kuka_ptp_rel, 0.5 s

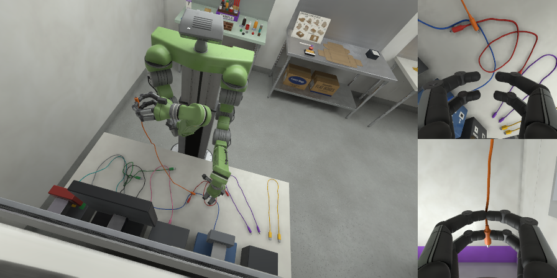R joints -41 42 42 69 -14 158 43, 421 -149 561, -2 -98 -17, 100 -2 0, 0, tips 19 -8 131, 18 5 130, -18 11 129, -18 -10 129. L joints 6 -6 74 51 107 159 74, 523 255 118, 2 4 -100, -88 48 0, 22, tips 19 20 131, 18 -19 130, -18 -19 131, -18 19 130. Torso joints 717. Base. Camera 894 175 1124, -59 -2 -81, -23 96 14

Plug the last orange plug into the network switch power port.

R: PTP_REL {A1 5.52, A2 -26.67, A3 1.05, A4 30.96, A5 17.99, A6 -4.67, A7 2.82}
L: PTP_REL {A1 -4.98, A2 -3.58, A3 8.28, A4 -6.80, A5 3.50, A6 -1.81, A7 10.44}
L: GRIP(22.3)
SET_torso({t1 1.7})
